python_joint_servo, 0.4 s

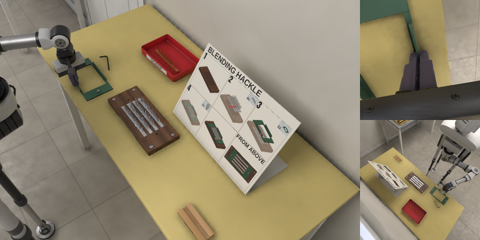R joints -103 90 89 128 89 91 65, 533 240 20, -1 0 -100, -100 0 1, 3. Torso joints 557. Base. Camera 298 -818 1008, 37 51 -78, 81 -58 0
arm.servo_j([-1.800, 1.577, 1.557, 2.233, 1.558, 1.586, 1.142])
arm.gripper.move(0.003)
torso.move(0.557)
base.move(0.000, 0.000, 0.000)

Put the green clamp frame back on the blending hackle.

arm.servo_j([-1.801, 1.599, 1.516, 2.238, 1.516, 1.604, 1.137])
arm.gripper.move(0.000)
